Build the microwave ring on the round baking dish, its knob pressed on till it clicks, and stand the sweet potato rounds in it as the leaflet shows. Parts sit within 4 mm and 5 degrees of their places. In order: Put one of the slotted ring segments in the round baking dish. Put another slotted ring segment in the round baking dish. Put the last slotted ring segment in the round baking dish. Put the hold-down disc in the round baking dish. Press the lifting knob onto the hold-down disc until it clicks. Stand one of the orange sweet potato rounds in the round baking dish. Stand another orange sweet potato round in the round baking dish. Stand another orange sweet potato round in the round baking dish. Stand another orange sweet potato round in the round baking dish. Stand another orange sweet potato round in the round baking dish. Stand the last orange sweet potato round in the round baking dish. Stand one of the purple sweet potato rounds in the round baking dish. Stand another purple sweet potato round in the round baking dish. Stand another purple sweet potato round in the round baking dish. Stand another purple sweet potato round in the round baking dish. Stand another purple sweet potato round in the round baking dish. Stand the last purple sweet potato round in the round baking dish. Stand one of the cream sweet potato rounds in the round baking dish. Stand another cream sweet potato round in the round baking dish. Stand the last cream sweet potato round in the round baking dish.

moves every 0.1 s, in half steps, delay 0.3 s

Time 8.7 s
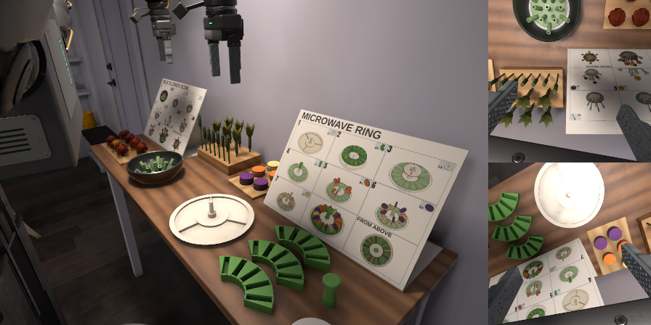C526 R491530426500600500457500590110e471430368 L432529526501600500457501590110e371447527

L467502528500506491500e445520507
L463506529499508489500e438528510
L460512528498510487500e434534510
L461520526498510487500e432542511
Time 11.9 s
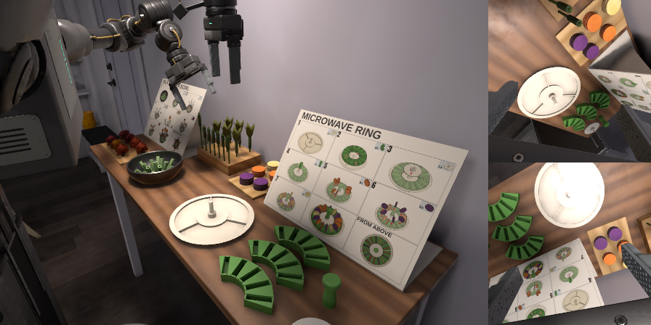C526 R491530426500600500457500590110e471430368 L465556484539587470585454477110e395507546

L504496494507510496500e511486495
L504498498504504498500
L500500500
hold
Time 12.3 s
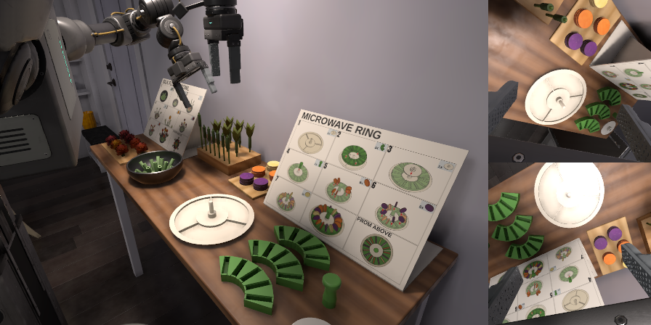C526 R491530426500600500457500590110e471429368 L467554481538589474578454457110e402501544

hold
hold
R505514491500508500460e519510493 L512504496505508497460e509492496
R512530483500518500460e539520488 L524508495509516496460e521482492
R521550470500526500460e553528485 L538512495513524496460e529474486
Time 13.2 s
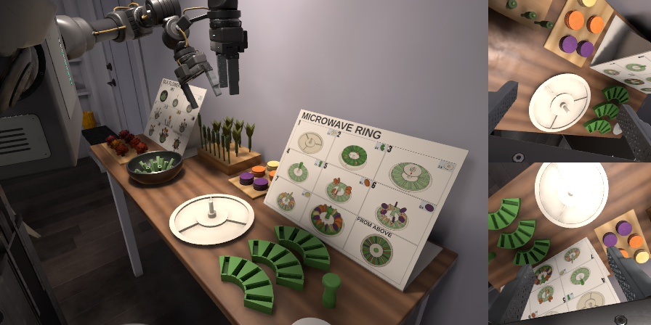C526 R494537421500600500471500596073e478433366 L473556480538589476569456443110e406497542

R527578455500536500500e574572468 L547518495517532494465
R528578453500536500500e568576466 L548516494519532493500
R528578453500536500500e566584463 L548516494517532494500
R528578453499536498500e557582463 L547518492517532494500
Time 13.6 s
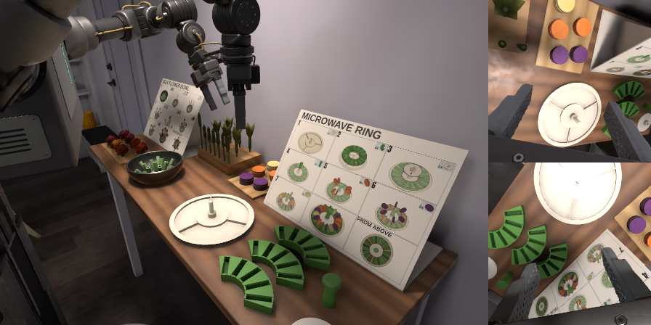C526 R500554412500600500498500600069e496446359 L484560479536591479551462423073e415497537

R530578452499536498500e552586461 L548518494518534496500
R529578455500536500500e543580461 L548516494518534496500
R529580455500536500500e538582459 L548514494517534494500
R527580455500536500500e532584457 L547518492517532494500
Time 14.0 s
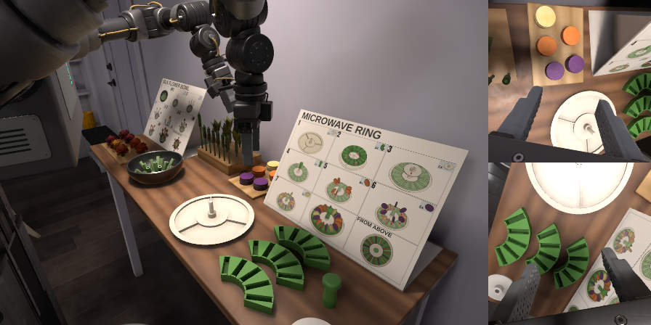C526 R506571402500600500524500597069e510464352 L494563477535592482528471409059e424497532

R527580455499536498500 L548518494516532497500
R527580455501536497500 L548516494516534497500
R525580456502536499500e516580454 L547516495516534497500
R526582458500536500500e513584454 L547516495516534497500
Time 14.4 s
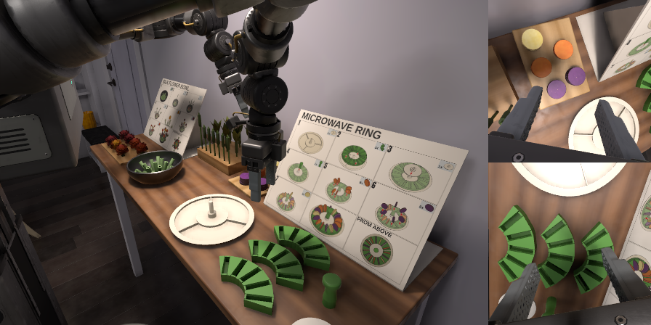C526 R512588392499600500549500587069e518482343 L504567476534593485504482402059e433497525

R525582461500534500500e507580461 L546514493516532497500
R517572471500528500500e504574471 L539512494513528496500
R508558485499520498500e501560484 L530510497510520497500e513502485
R502532495499510498500 L513508500506510499500e511500486
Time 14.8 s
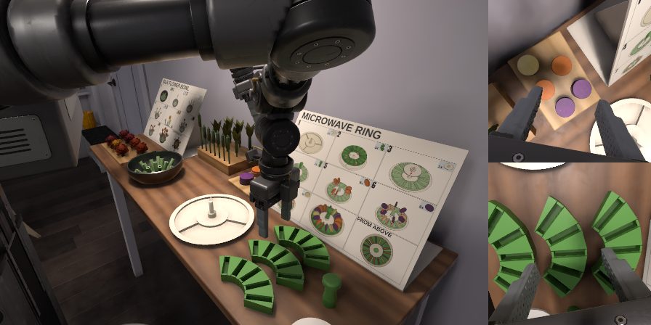C526 R517606383499600500571500571069e521498334 L514571474532594487478494403059e441497518

L504502503502504499500
R499498503
L498498501
hold
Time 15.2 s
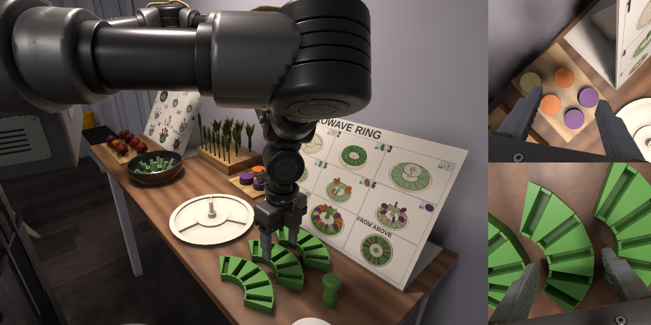C526 R519616379500600500579501561069e521511330 L520573473532594489466500406059e446497512

hold
R500514500
R500528500502500499500 L500500500
R497534499
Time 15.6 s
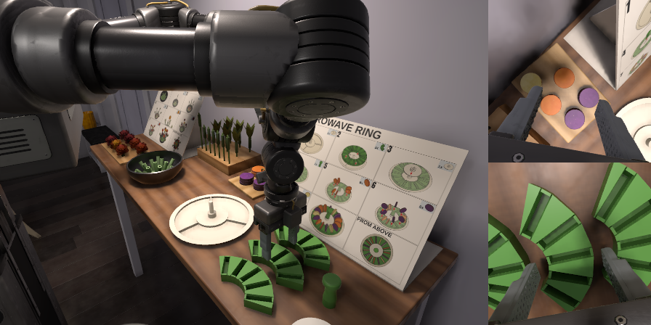C526 R519616380500600500579500562069e521511330 L520572474532594488466500406059e446497512

R500530500
R500520500
hold
hold
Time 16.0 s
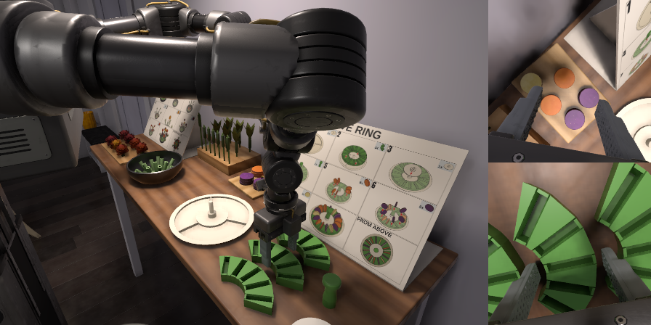C526 R519621380500600500579500562069e521514331 L520572474532594489466500406059e446497512

R498498501500500500460
R500500500500500500460
R500500500500500500460
R500500500500500500490
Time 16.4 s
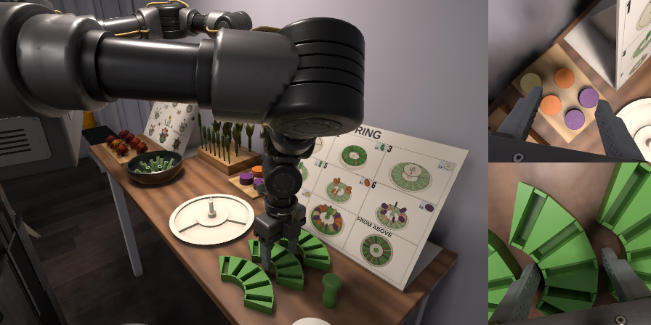C526 R519623380500600500579500562069e521516331 L520572474532594489466500406059e446497512

R499496498500500500490
R500478500500500500490
R497458504
R487448524
R473450549
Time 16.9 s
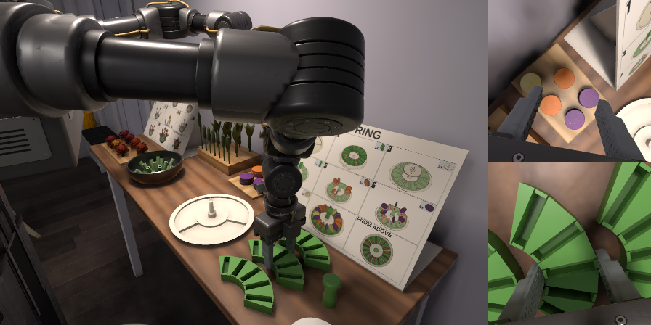C526 R519623380500600500579500562056e521516331 L520573474532594489466500406059e446497512

R463462570
R458474578e497482580
R457482584
R453488586
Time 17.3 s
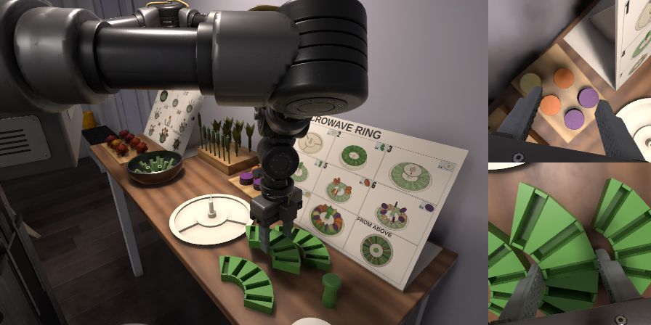C526 R516613385500600501579499561056e522510334 L520572473532594489466500406059e446497512

R451492586
R449492592
R451496591
R450500594
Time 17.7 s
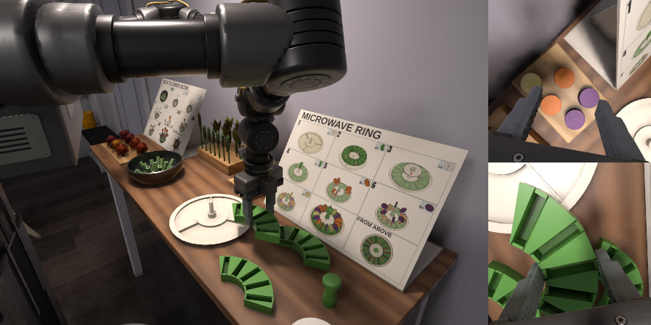C526 R508609402500600500579500561056e520508352 L520573474532594488466500406059e446497512

R451510591
R454520583
R470536553
R488544521
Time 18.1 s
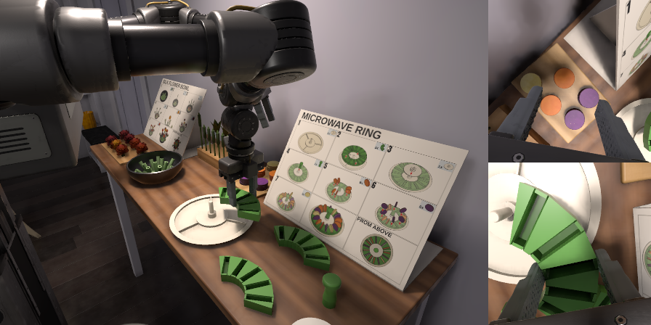C526 R497608422500600500579500561056e515509372 L520573474532594489466500406059e446496512

R497530504
R502510499
hold
hold
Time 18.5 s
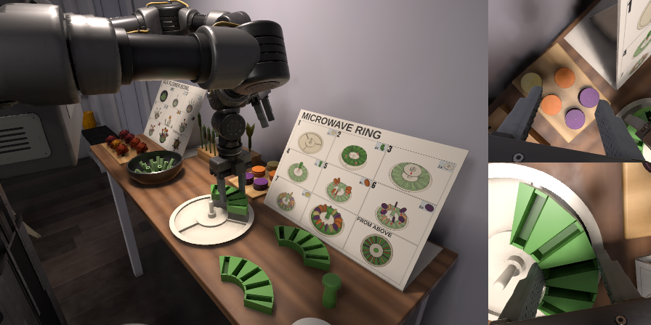C526 R491615434500600500579500562056e508516384 L520573474532594488466500406059e446496512

R497508499
R499518498
R499522498
R500520500498500501513
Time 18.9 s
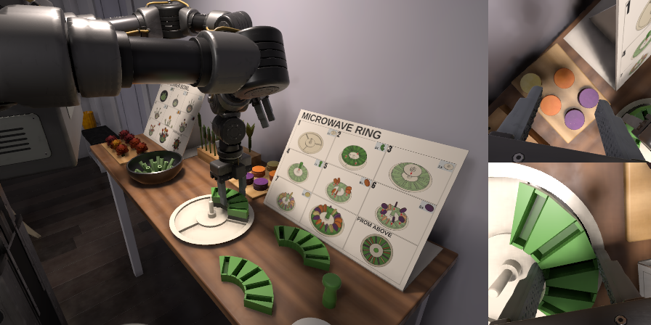C526 R491617434500600500579500562056e508517384 L520572474532594489466500406059e446496512

R500512500
R500504500500500500500
hold
R500494500
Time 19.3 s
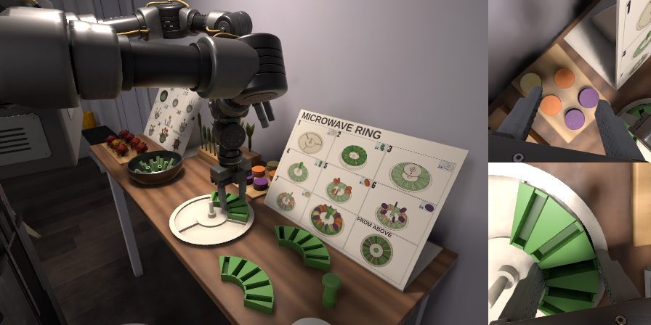C526 R491621434500600500579500561056e507520385 L520573474532594489466500406059e446496512

R502474499
R506452495
R527446473
R554454451
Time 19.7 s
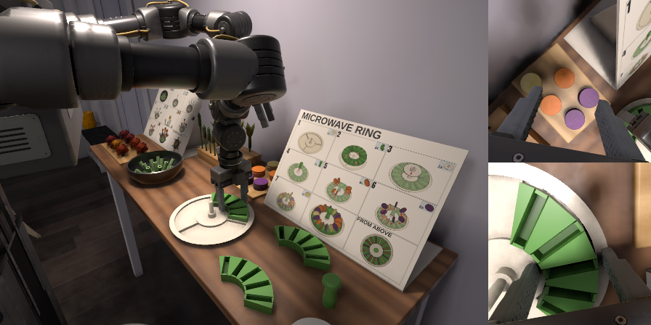C526 R491621434500600500579500561069e507520385 L520573474532594489466500406059e446497512

R573470435
R580482427e535472422
R582492426e530476425
R584496425
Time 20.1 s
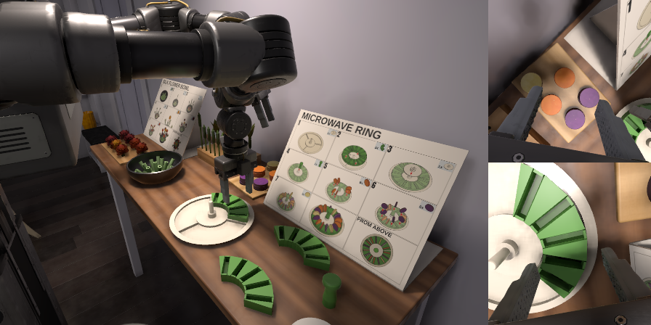C526 R496611429500600500579500561069e512512378 L520572474533594488466500406059e446497512

R584498425
R583502424
R586506422
R580516427
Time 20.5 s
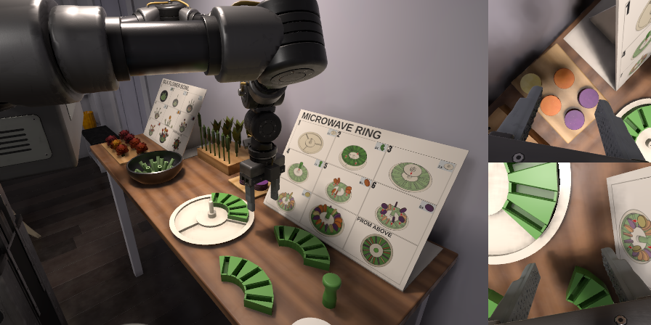C526 R514608413500600500579500561069e518507361 L520572474532594488466500406059e446496512

R558530449
R532540471
R513528489
hold
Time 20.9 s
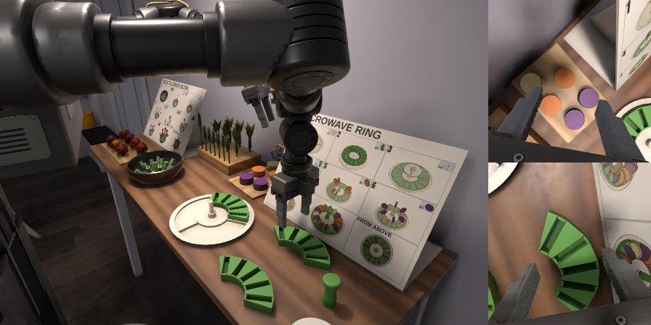C526 R531610397500600500579500562069e521507347 L520572474532594489466500406059e446497512

hold
hold
hold
hold
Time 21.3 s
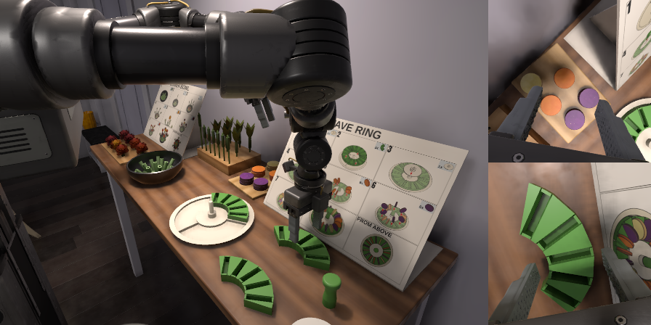C526 R536616393500600500579500562069e521511345 L520573474532594488466500406059e446497512

R501514502
R501528502
R500534500
R500530500
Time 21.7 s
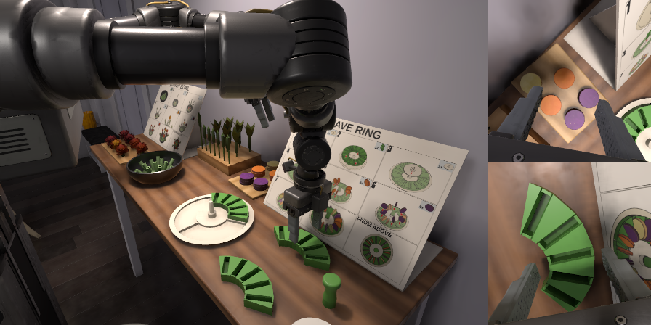C526 R536616393500600500579500561069e521511345 L520572474532594489466500406059e446497512

R497520499
hold
hold
R500500500502500499460
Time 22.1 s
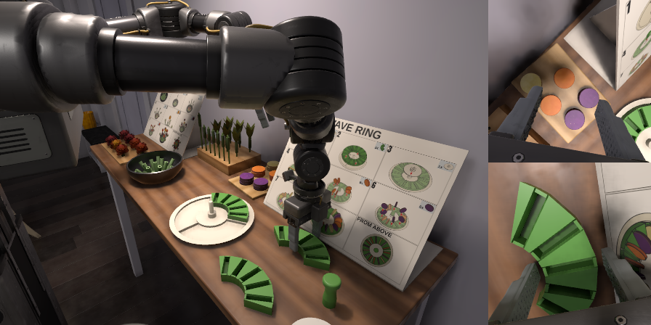C526 R536623393500600500579501562069e521515346 L520573474532594489466500406059e446497512

R500500500502500499460
R500500500500500500460
R500498500500500500490
R500496500500500500490
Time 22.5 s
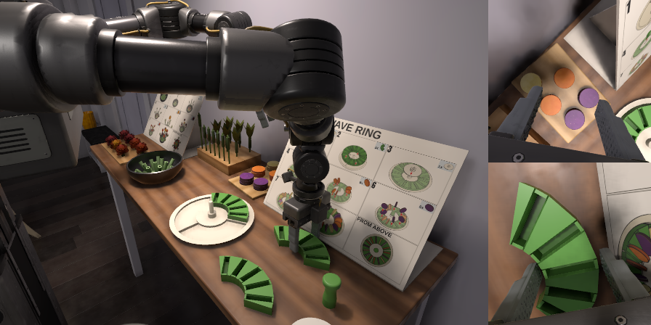C526 R536623393500600500579500561058e521516346 L520572474532594488466500406059e446497512

R500476500500504500490
R496454502500508500500
R484450503500520500500
R470460503498532501500
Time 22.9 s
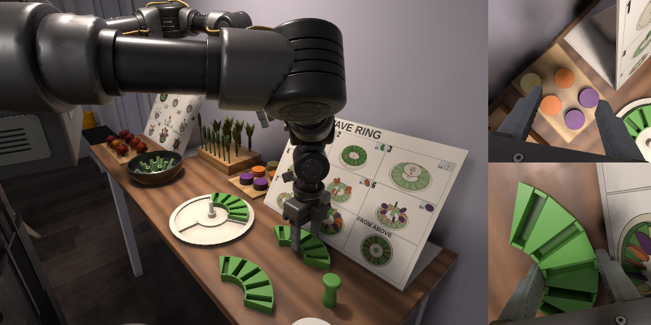C526 R536622393500600500579500561056e521516346 L520573474532594488466500406059e446497512

R463472507500536500500
R461482508501538502500
R461488506501538502500
R461490506498538501500
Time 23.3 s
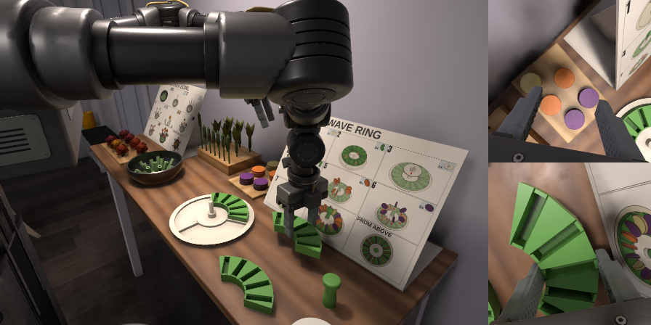C526 R532613393500600500589500547056e521511343 L520572474532594489466500406059e446497512

R461492506498538501500
R461492508500538500500
R461494508500538500500
R461494508500538500500e499498507
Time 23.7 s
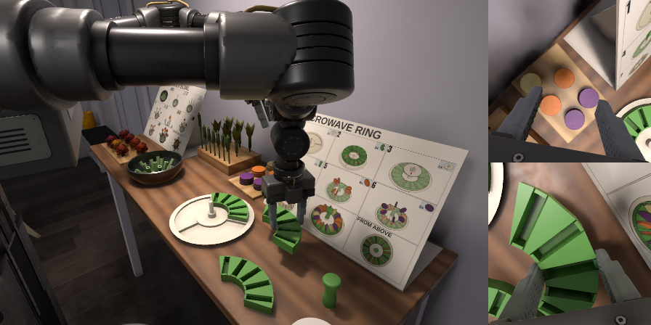C526 R525611395500600500597500524056e521511342 L520573474532594489466500406059e446497512

R461496506500538500500
R461494508500538500500
R461496508501538502500
R461496508501538502500
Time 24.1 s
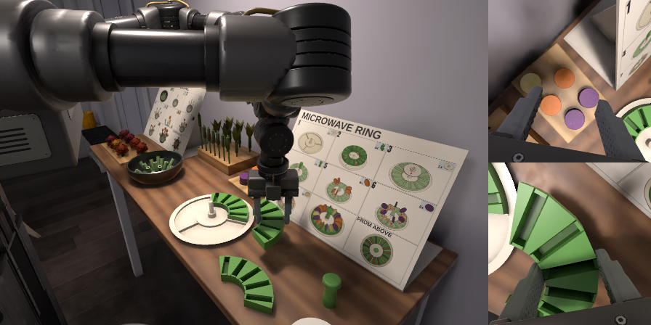C526 R515609397500600500600500492056e521512343 L520572474532594488466500406059e446497512

R461498506498538501500
R461498506498538501500
R461498506500538500500
R461498506500538500500e497496521
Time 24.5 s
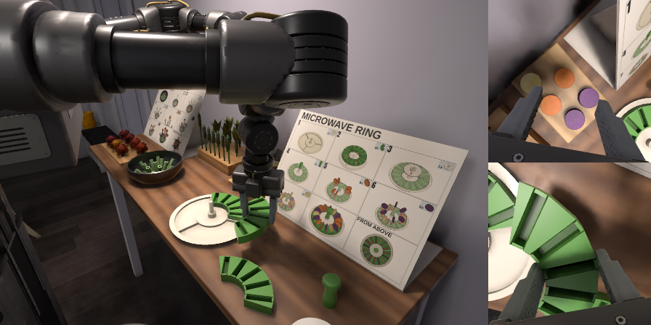C526 R507609398500600501593500464056e521513345 L520573474532594489466500406059e446497512

R461498508500538500500e496486529
R461498508500540500500e496488529
R461498508500540500500
R462500505500538500500
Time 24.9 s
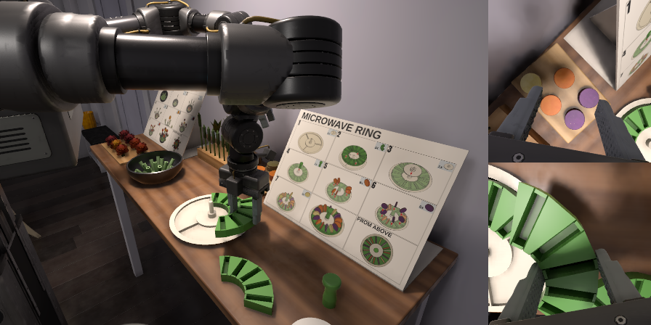C526 R499608400500600500580500439056e521514349 L520573474532594489466500406059e446497512

R461500506500538500500e494504528
R461504506500538500500e493492535
R463504507500538500500e493488535
R463506507499538503500
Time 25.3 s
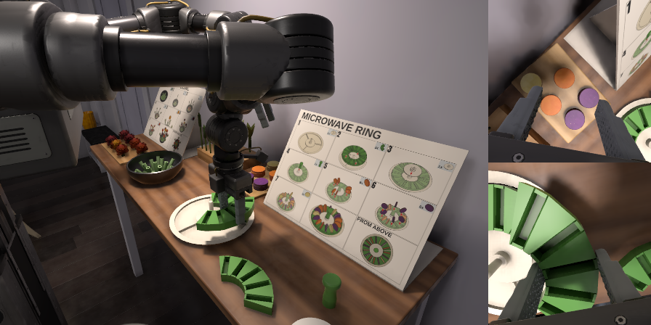C526 R491608402500600500559500419056e520514354 L520572474532594488466500406059e446497512

R463510507499538503500
R467516505500536500500
R477532503500530500500
R487542502500522500500
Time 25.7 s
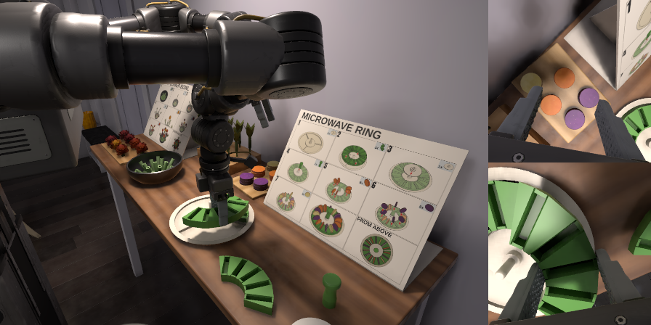C526 R483609403500600500534500406056e518513361 L520572474532594488466500406059e446497512

R496528502500512500500
R500510500
hold
hold
